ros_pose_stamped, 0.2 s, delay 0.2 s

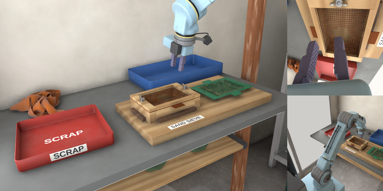R 666 61 973, 24 0 -97, -96 -15 -24, 27. Camera 3 541 1230, 82 -41 -40, -48 -88 -7
pose: {position: {x: 0.6660, y: 0.0607, z: 0.9733}, orientation: {x: -0.752, y: 0.647, z: -0.093, w: 0.081}}
gripper: {position: 0.0271}

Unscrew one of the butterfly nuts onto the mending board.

pose: {position: {x: 0.6711, y: 0.0507, z: 0.9537}, orientation: {x: -0.448, y: 0.892, z: -0.027, w: 0.048}}
